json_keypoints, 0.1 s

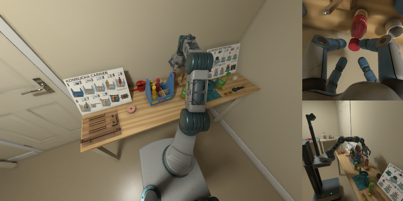R 748 -215 203, 36 -8 -93, 46 88 10, 45, tips 0 -32 157, 32 0 157, 0 32 157, -32 0 158. Base. Camera 13 149 733, 59 -11 -80, -19 -98 0
{"arm": {"points": [705.0, -205.4, 315.2, 732.9, -243.7, 200.3, 762.4, -186.5, 206.6], "thumb": [0.0, -31.8, 157.3], "index": [31.5, 0.0, 157.2], "middle": [0.0, 31.9, 157.5], "ring": [-32.0, 0.0, 157.7]}, "base": [0.0, 0.0, 0.000]}

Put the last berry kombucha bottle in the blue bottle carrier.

{"arm": {"points": [704.9, -205.4, 299.1, 733.0, -243.8, 184.2, 762.5, -186.4, 190.5], "thumb": [0.0, -31.2, 157.0], "index": [31.2, 0.0, 157.3], "middle": [0.0, 32.0, 157.4], "ring": [-31.2, 0.0, 157.7]}}
